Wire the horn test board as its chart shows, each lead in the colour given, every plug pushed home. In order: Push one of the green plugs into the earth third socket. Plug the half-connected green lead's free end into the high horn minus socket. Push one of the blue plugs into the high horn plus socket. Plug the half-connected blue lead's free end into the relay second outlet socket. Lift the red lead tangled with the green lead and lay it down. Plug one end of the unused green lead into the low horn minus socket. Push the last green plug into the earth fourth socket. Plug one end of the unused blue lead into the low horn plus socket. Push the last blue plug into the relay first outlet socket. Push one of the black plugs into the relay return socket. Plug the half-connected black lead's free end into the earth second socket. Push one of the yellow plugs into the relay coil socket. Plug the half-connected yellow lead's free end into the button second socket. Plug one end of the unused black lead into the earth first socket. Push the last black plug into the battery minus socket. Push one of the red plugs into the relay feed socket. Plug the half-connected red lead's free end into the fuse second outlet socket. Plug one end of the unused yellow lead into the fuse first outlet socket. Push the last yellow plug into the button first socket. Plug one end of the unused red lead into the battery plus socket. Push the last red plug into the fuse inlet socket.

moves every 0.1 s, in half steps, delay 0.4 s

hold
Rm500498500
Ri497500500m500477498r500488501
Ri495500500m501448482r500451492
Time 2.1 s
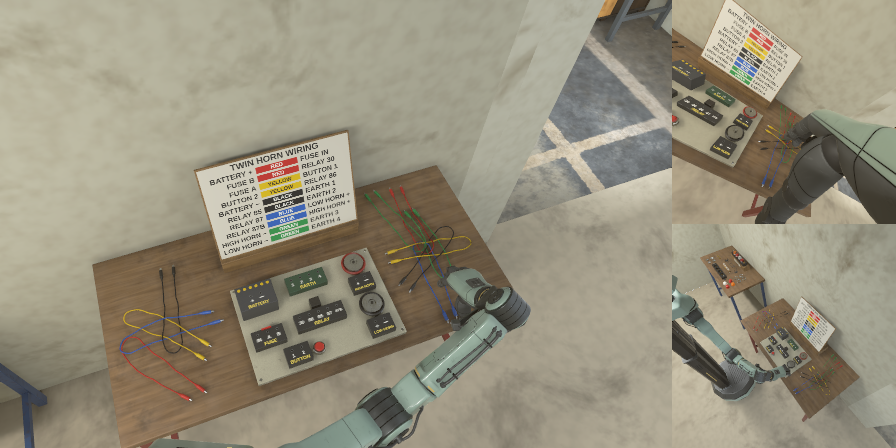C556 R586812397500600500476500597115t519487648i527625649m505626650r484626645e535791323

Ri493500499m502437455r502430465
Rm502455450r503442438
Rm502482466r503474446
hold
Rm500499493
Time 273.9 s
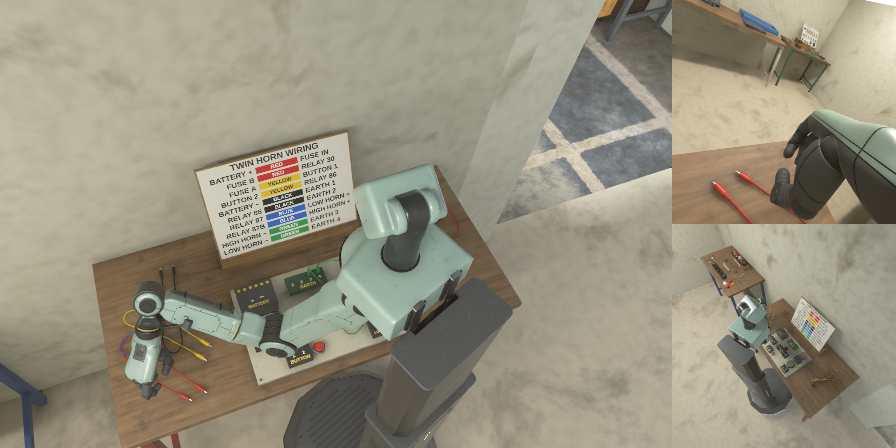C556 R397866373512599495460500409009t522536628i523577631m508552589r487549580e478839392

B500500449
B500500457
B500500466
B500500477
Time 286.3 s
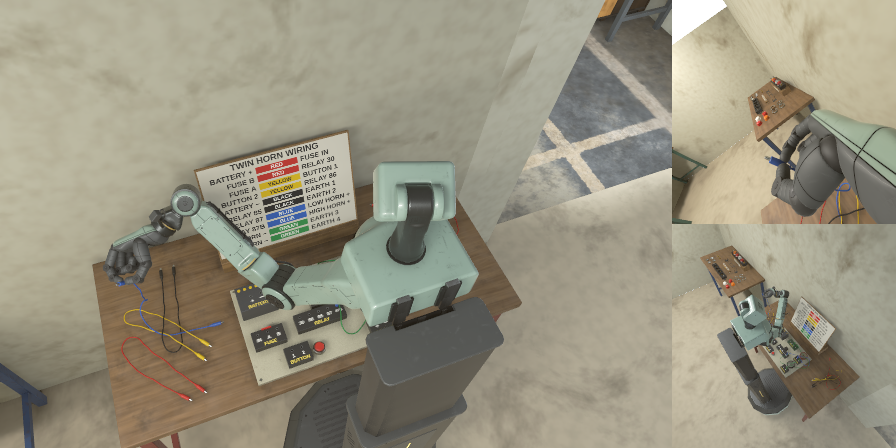C556 R379803407480538410407523530000t523543629i527565631m508554575r486552568e481829415

R485424488468532521500
R487426489475526522500
R488426490482518521500
R492426493485512519500
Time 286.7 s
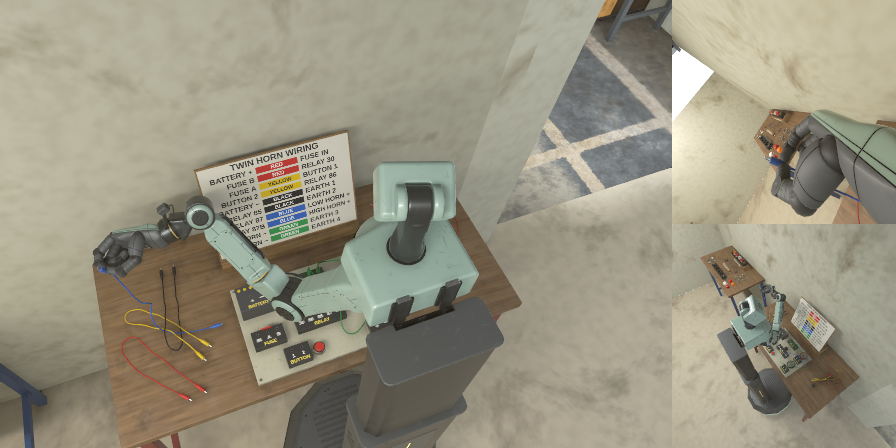C556 R374784405450507414417524550000t523543629i527565631m508554575r486552568e486835408

R493428495489508517500
R493428495491506518500t501508496i500492496
R493428495491506518500t500505497i499495497r500500499
R493428495490508516500
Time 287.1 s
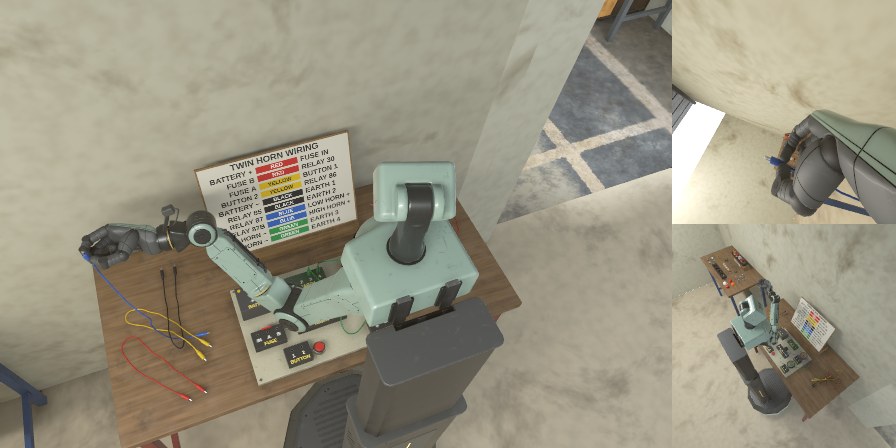C556 R371766403437484424423521560000t523543629i527565631m508554575r486552568e485835404

R495428494492508515500t501506497
R497422495496510513500t501507497i501494497
R498420496497514508500t501508496i501493496
R500418496498516505500t501505498i501495498
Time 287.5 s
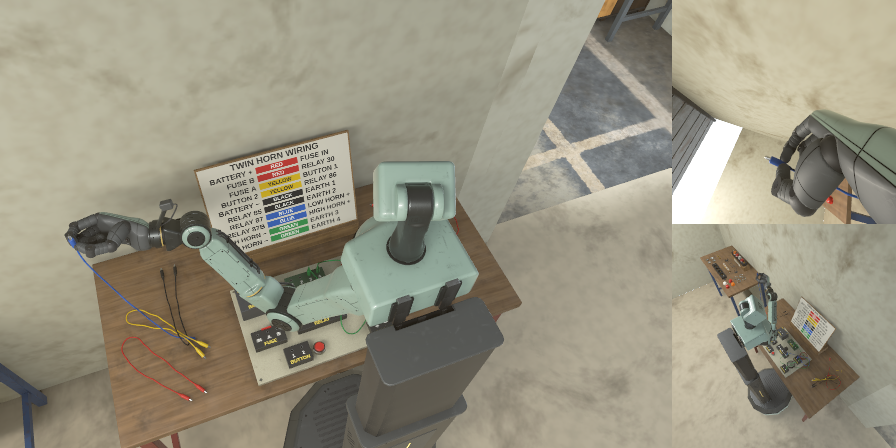C556 R369749402436471429423516562000t523543629i525565631m508554575r486552567e479832404

R500416496501518502500i501496498
R502414495503520501500
R503414496503520501500r500500501
R504418495505520497500i501495497
